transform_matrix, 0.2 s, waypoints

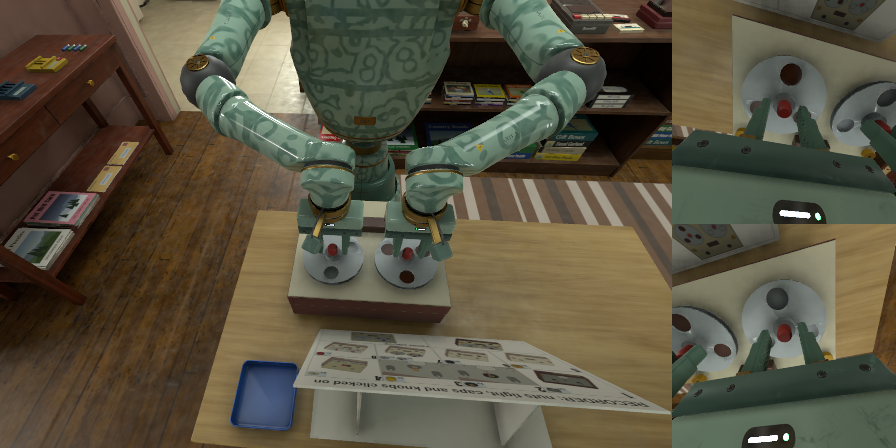R 546 -53 149, 0 0 -100, 0 -100 0, 38. L 545 98 149, 0 -1 -100, 1 -100 1, 38. Base. Camera 876 -4 671, -59 -7 -80, -8 100 -3
right matrix: 1.000 0.003 0.004 0.546 0.003 -1.000 -0.004 -0.053 0.004 0.004 -1.000 0.149; gripper: 0.038
left matrix: 1.000 0.006 -0.001 0.545 0.006 -1.000 -0.007 0.098 -0.001 0.007 -1.000 0.149; gripper: 0.038
base: 0.000 0.000 0.000

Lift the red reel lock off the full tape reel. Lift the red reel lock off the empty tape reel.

right matrix: 1.000 -0.002 0.005 0.546 -0.002 -1.000 -0.001 -0.053 0.005 0.001 -1.000 0.145
left matrix: 1.000 0.005 0.001 0.545 0.005 -1.000 -0.008 0.098 0.001 0.008 -1.000 0.145
